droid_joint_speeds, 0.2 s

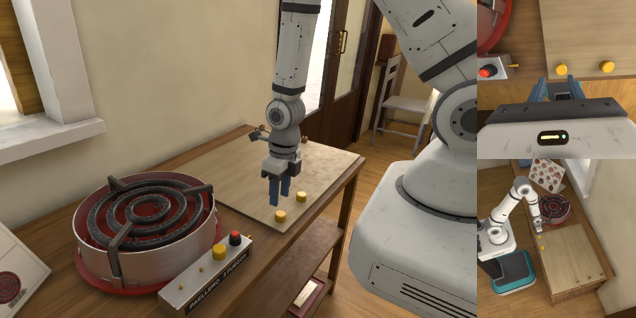R joints -1 36 140 7 4 -4, 389 9 96, -1 1 -100, -2 -100 -1, 44. Torso joints 576. Base. Camera 96 593 535, 52 -72 -46, -81 -59 0

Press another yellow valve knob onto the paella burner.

[0.16, 0.22, -0.03, 0.31, -0.19, -0.48, 0.60, 0.000, 0.000, 0.000, 0.00]
